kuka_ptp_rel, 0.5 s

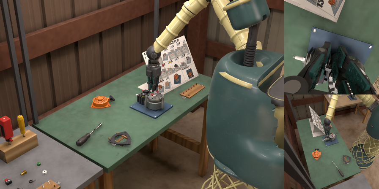R joints 131 22 17 107 -49 -37 130, 719 -242 106, 0 -1 -100, -100 3 0, 15. Torso joints 706. Base. Camera -509 1472 1279, 53 -69 -50, -79 -61 0

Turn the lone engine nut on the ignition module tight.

PTP_REL {A1 -0.09, A2 -0.34, A3 0.25, A4 0.01, A5 -0.01, A6 0.00, A7 0.42}
GRIP(14.5)
SET_base({forward -0.1, left 0.0, turn_left -0.07})
